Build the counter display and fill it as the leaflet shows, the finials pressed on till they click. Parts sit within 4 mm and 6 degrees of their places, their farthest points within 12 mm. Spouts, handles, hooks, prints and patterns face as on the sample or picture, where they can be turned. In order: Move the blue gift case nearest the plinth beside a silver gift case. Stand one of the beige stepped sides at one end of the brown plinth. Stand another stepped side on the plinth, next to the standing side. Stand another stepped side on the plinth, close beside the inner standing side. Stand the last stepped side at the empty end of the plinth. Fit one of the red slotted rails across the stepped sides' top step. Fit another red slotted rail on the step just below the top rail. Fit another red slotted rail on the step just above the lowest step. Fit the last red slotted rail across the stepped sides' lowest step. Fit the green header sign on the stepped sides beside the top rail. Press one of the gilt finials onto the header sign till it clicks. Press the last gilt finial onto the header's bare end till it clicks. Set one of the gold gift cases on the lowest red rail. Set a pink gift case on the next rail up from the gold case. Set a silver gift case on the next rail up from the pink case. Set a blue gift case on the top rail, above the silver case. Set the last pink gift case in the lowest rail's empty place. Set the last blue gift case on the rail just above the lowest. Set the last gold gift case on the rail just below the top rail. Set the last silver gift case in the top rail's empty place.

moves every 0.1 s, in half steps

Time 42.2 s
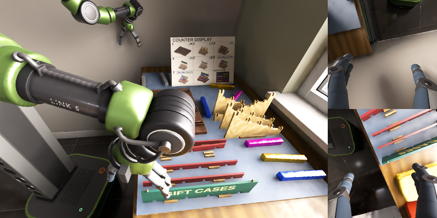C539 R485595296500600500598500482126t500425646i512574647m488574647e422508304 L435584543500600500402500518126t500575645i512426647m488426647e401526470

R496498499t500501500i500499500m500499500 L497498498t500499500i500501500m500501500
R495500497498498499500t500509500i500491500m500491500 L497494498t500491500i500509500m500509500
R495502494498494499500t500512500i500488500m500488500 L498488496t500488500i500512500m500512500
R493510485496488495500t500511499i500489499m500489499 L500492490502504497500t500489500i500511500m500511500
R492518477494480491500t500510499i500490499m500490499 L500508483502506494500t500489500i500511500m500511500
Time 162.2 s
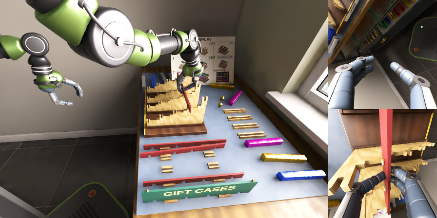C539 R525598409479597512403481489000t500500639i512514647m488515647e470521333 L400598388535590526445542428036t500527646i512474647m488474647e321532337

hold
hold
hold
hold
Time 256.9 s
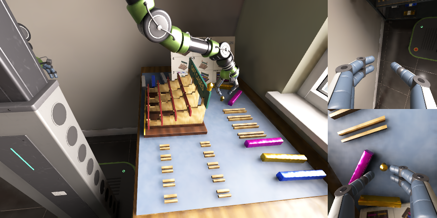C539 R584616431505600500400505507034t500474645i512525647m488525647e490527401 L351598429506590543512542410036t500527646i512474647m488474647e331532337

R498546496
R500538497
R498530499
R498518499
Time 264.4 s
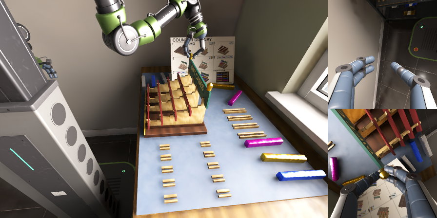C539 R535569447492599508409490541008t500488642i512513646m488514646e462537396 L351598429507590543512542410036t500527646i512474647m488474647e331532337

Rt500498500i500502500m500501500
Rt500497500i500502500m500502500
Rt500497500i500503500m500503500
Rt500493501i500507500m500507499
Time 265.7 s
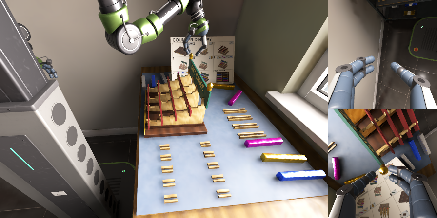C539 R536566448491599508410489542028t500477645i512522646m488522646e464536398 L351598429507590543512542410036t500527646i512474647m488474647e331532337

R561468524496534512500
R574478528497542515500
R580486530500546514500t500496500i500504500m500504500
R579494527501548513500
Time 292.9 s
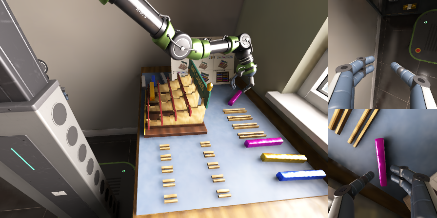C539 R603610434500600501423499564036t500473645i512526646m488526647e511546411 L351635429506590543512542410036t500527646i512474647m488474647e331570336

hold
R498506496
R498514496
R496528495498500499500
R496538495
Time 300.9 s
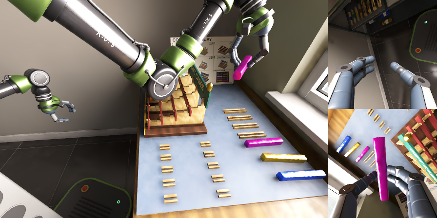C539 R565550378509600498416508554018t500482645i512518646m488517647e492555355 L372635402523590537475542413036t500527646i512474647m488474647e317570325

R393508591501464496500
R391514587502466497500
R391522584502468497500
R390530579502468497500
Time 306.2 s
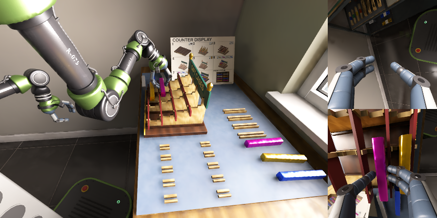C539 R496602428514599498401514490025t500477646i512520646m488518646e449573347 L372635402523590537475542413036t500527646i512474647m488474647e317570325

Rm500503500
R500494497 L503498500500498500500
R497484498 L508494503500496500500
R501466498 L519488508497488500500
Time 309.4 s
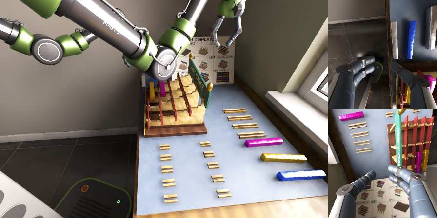C539 R558544412500600500400500495028t500477646i512522647m488522646e493547368 L456589466495600500600505497036t500527646i512474647m488474647e382550403

L562482551501460488500
L548486539501468491500
L535490527503478492500
L521492515502486494500
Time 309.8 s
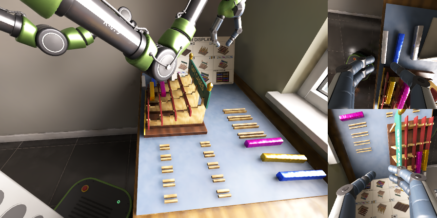C539 R558544412500600500400500495028t500477646i512522647m488522646e493547368 L465587472499600500599501514036t500527646i512474647m488474647e387542408

hold
hold
hold
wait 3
R496498499 L494498498
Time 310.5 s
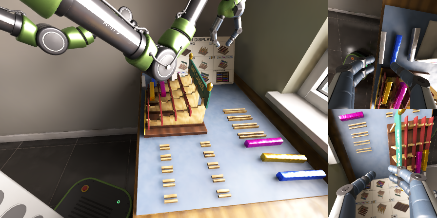C539 R558544412500600500400500495028t500477646i512522647m488522646e493547368 L466587473501600500599499516036t500527646i512474647m488474647e388542408

L494496498
hold
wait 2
L497500498
R497506498e500506503 L497508498e505502503
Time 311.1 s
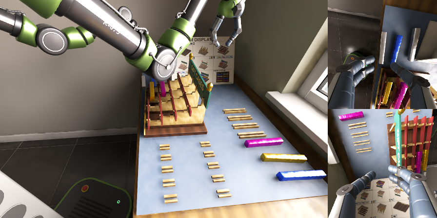C539 R557544412500600500400500495028t500477646i512522647m488522646e493547368 L465587473501600500599499516036t500527646i512474647m488474647e387542408

R497520498e500522503 L497522498e505518503
R497540498e500540500 L497542498e505534503
R496556499e498554499 L497558498e503544502
R497560500e497556498 L498560499e503548502
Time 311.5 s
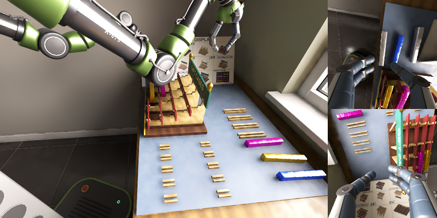C539 R557548412500600500400500495028t500477646i512522647m488522646e493552368 L465591473500600500599500516036t500527646i512474647m488474647e387547408

R497556500e500554500 L498556499500500500500e503548502
R497554498e500554500 L497554498e503548502
R497550498e502552501 L497550498e502548504
R497550498e502552501 L497550498e502548504
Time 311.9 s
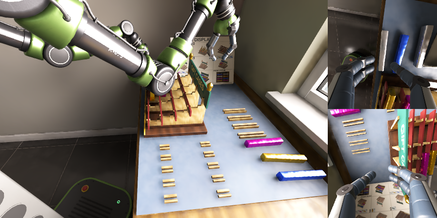C539 R557559412500600500400500495028t500477646i512522647m488522646e492561368 L465602473500600500599500516036t500527646i512474647m488474647e387555408

R497546498e503550502 L496546499e502548504
R498536499e505544506 L496538499e504546505
R498520499 Le504530505
hold
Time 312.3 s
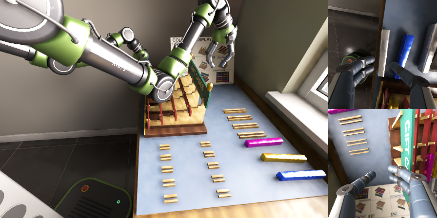C539 R557565412500600500400500495028t500477646i512522647m488522646e493569368 L465609473500600500599500516036t500527646i512474647m488474647e387564408

R497500498
hold
hold
hold
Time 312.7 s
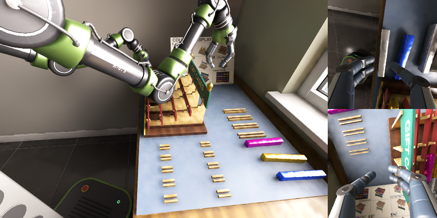C539 R557566412500600500400500495028t500477646i512522647m488522646e493569368 L465609473500600500599500516036t500527646i512474647m488474647e387564408

L498500499
L500506500
L500516500
L500530500
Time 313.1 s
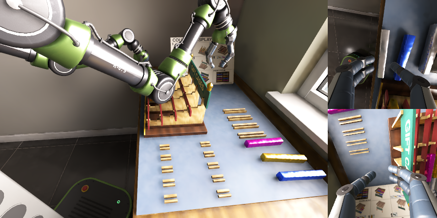C539 R557566412500600500400500495028t500477646i512522647m488522646e493569368 L465611473500600500599500516036t500527646i512474647m488474647e387564408

L502540501
L502546501
L499544502
L498538499
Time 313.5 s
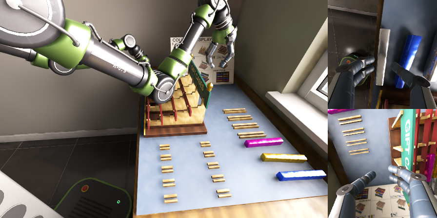C539 R557566412500600500400500495028t500477646i512522647m488522646e493569368 L466617474500600500599500516036t500527646i512474647m488474647e388564408

L498530499
L497518498
hold
hold
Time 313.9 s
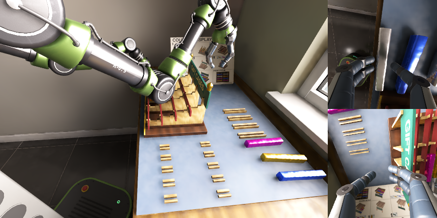C539 R557566412500600500400500495028t500477646i512522647m488522646e493569368 L466622474500600500599500516036t500527646i512474647m488474647e388564408

Lt500495500i500504500m500504500
Lt500494500i500505500m500505500
Lt500494500i500505500m500505500
Lt500494500i500505500m500505500
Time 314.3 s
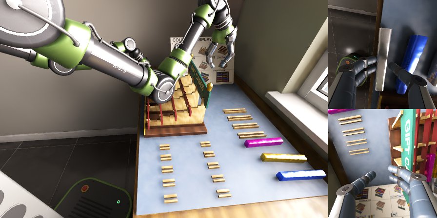C539 R557566412500600500400500495028t500477646i512522647m488522646e493569368 L466622474500600500599500516025t500521646i512479647m488479647e388564408

Lt500494500i500505500m500505500
Lt500494500i500505500m500505500
Lt500497498i500502499m500502499
Lt500493497i500505498m500505498
Lt500489495i500508497m500508497
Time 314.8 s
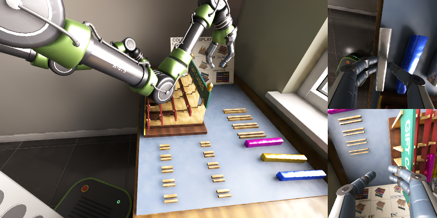C539 R557566412500600500400500495028t500477646i512522647m488522646e493569368 L466622474500600500599500516021t500519646i512481647m488481647e388564408

Lt500489496i500509497m500509497
L498496499
L498486499
L500474497
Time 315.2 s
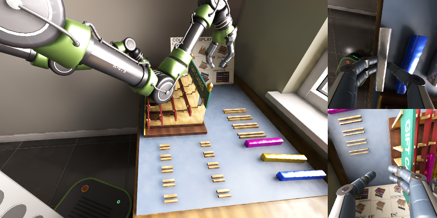C539 R557566412500600500400500495028t500477646i512522647m488522646e493569368 L466622474500600500599500516019t500517645i512481647m488481647e388564408

L505452493500502500500
L514432488
L528408478500502497500
L542394469499502494500
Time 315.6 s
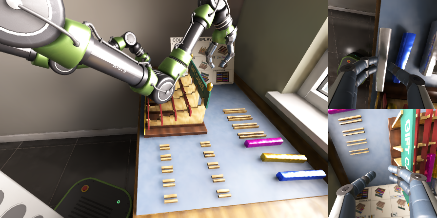C539 R557566412500600500400500495028t500477646i512522647m488522646e493569368 L468612472501600500599499515019t500517645i512481647m488481647e389563408

R497498498 L554390455497504493500
L563394442497504493500
L571406428497504493500
L578418418500504493500
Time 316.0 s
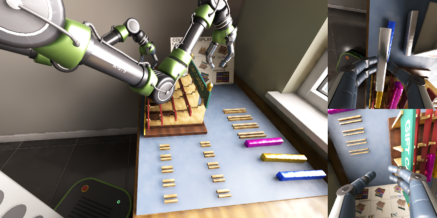C539 R557566412500600500400500495028t500477646i512522647m488522646e493569368 L478595464504600499599496513019t500517645i512481647m488481647e395559406

L583436407501504491500
L585448401501504491500
L585466394501502491500
L587478392503502492500
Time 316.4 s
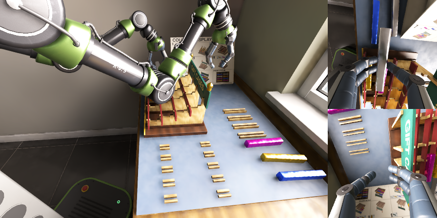C539 R557566412500600500400500495028t500477646i512522647m488522646e493569368 L493586449509600500599491511019t500517645i512481647m488481647e402556400

L584490393503502492500
L579498399503504492500
L565510416
L549522434501502496500
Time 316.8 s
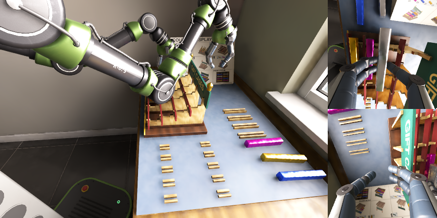C539 R557566412500600500400500495028t500477646i512522647m488522646e493569368 L505586435512599501599488510019t500517645i512481647m488481647e408554392

L529528459
L513530478
hold
L498510496501500498500
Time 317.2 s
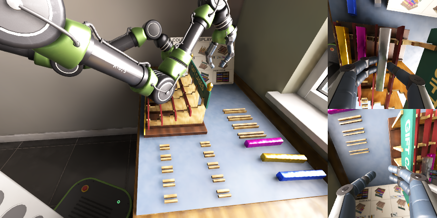C539 R557566412500600500400500495028t500477646i512522647m488522646e493569368 L511591428513599501599487509019t500517645i512481647m488481647e409555389

L497502498
hold
hold
hold
L496498499503500500500
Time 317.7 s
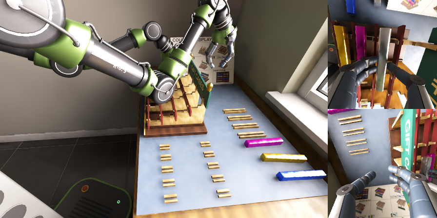C539 R557566412500600500400500495028t500477646i512522647m488522646e493569368 L511591428513599502599486509019t500517645i512481647m488481647e409555389

L497500498506498499500
L495504497508498499500
L498508496
L497510498
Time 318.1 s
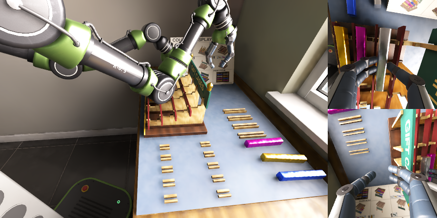C539 R557566412500600500400500495028t500477646i512522647m488522646e493569368 L511592428514599505598486510019t500517645i512481647m488481647e408557388

L497512498
L497514498
L497514498
L497512498
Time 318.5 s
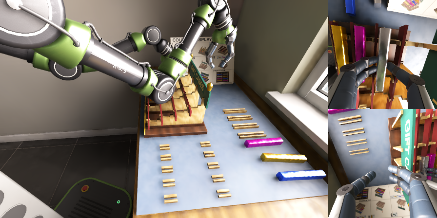C539 R557566412500600500400500495028t500477646i512522647m488522646e493569368 L511594428514599506598486510019t500517645i512481647m488481647e408557388

L497512498
L497508498
hold
L497502498
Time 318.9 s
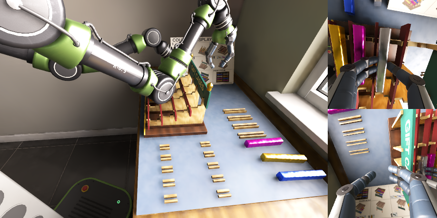C539 R557566412500600500400500495028t500477646i512522647m488522646e493569368 L511596428514599506598486510019t500517645i512482647m488482646e407558387

hold
hold
Lt500495499i500505499m500505499
Lt500499500i500500501m500500501
Lt500501500i500498500m500498500
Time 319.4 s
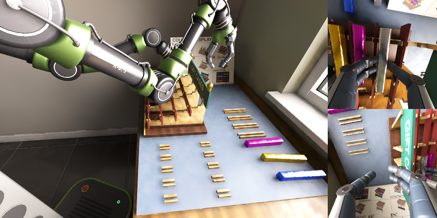C539 R557566412500600500400500495028t500477646i512522647m488522646e493569368 L511596428514599506598485510020t500518646i512481647m488481647e407558387

Lt500503500i500497500m500497500
Li500497499m500497499
Lm500498500
Li500499500
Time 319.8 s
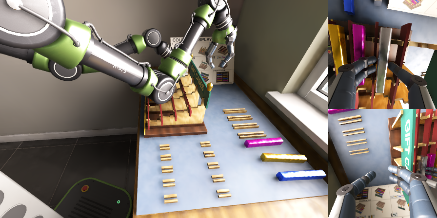C539 R557566412500600500400500495028t500477646i512522647m488522646e493569368 L511596428514599505599486510026t500521646i512478646m488479646e407558387

hold
R499498494500502500500t500496500i500504500m500504500 L496492499
R501500488501504498500 L494482498m500499500
R507502473503510500500 L485470497501500498500
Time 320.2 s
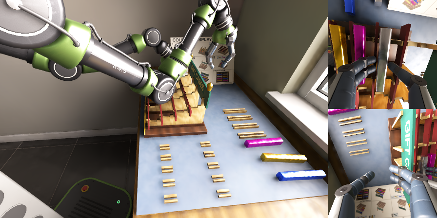C539 R558566411500600500400500496034t500474646i512525647m488525646e493569368 L510595428514599506598486510026t500521646i512478647m488478647e407558387

R514504453504518498500 L472462495502500497500
R524506431506526499500 L450468491507498493500t500501500
R533510408507536497500 L422482489512498486500
R541514394508542496500 L396500485517498483500t500502500
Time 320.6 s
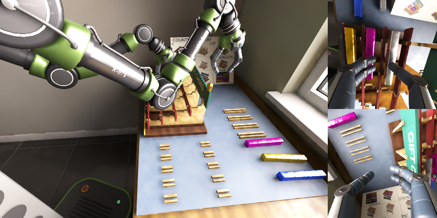C539 R562568400501600504401501511036t500473646i512525647m488526646e494571363 L503591427519598510598480510027t500522646i512478647m488478646e402565385

R545518385508546496500 L374514484521498478500
R547520382506548495500 L361522482522496476500
R550524381506550495500 L353528482523496475500
R554528383505550493500 L352530483523496475500
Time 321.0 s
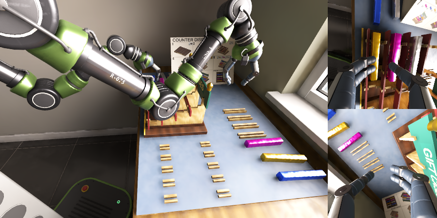C539 R570571384504600507406502534036t500473646i512525647m488526646e496575354 L484594425530593521594468508028t500523646i512478647m488478646e381585377

R556530387505550493500 L353530482525498476500
R556534390502550494500 L353530482523496477500
R559538392502550494500 L353532482523496477500
R563542395502550494500 L355532483523496477500
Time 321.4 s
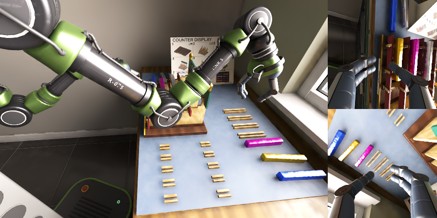C539 R581578364510599507421503562036t500473646i512526647m488526646e499576346 L458599421543583535588453504028t500523646i512478647m488478646e354597365

R565544399502550494500 L355532483523496477500
R568548401500550493500 L357532484525496476500
R570550402499550494500 L358532482523498477500
R571554403499550494500 L367530484521498478500
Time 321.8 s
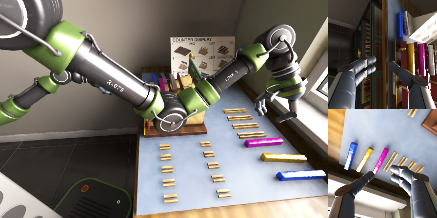C539 R591585350514599505439505579036t500473646i512526647m488526646e502575340 L438604419551573544582443499028t500523646i512478647m488478646e327598349

R573556405499550494500 L383526485518496481500
R574558406499550494500 L407522490516496484500
R575562409498550496500 L433516494513496489500
R575562411498550496500 L458510497507498493500
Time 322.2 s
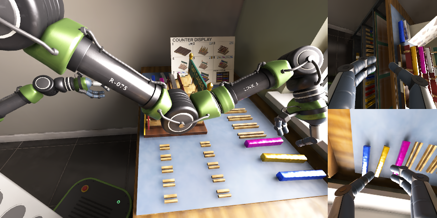C539 R604594335516599500464506593036t500473646i512526647m488526646e509570335 L422607417557564552577436494028t500523646i512478647m488478646e311593334

R571562413498548496500
R565560423496542495500
R552556437498534496500 L496500499
R535550454498524496500
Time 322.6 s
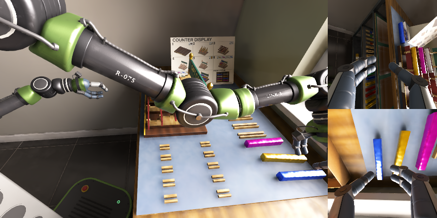C539 R616605322517598494488508599036t500473646i512526647m488526646e518559332 L420608417558562553576435494028t500523646i512478647m488478646e310592331

R519542474500514497500
R506532487
hold
R497506498500502500500
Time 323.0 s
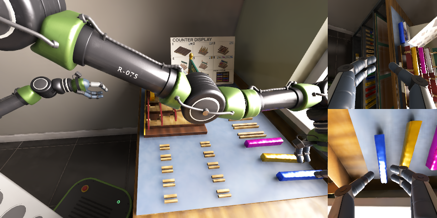C539 R618611319518598493494508599036t500473646i512526647m488526646e521555331 L420608417558562553576435494028t500523646i512478647m488478646e310592331

hold
hold
hold
R497508498
R495520497
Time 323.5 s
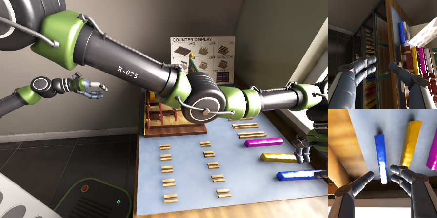C539 R618612319517598493495508600036t500473646i512526647m488526646e522554331 L420608417558562553576435494028t500523646i512478647m488478646e310592331

R493536495498500499500
R493546495
R495546497
R495540497
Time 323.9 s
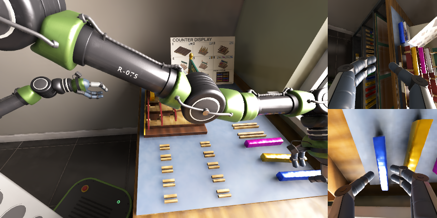C539 R618619318518598492495509599036t500473646i512526647m488526646e522554331 L420608417558562553576435494028t500523646i512478647m488478646e310592331

R497524498
hold
hold
Rt500505500i500495500m500496500
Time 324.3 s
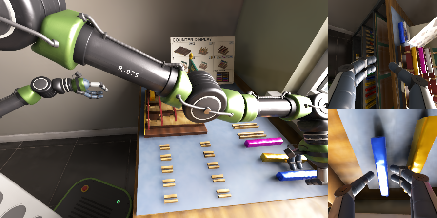C539 R618622318518598492495509599036t500473646i512526647m488526646e522553331 L420608417558562553576435494028t500523646i512478647m488478646e310592331

Ri500494500m500495500
Rt500505500i500494500
Rt500506500i500494500m500495500
Rt500505500i500494500m500495500
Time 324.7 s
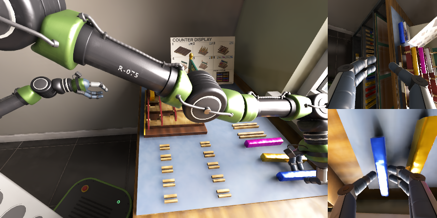C539 R618622318518598492495509599024t500479646i512519647m488521646e522553331 L420608417558562553576435494028t500523646i512478647m488478646e310592331

Rt500503500i500494500m500495500
Rt500500499i500499499m500498500
Rt500506498i500496498m500498499
Rt500511496i500493497m500495498
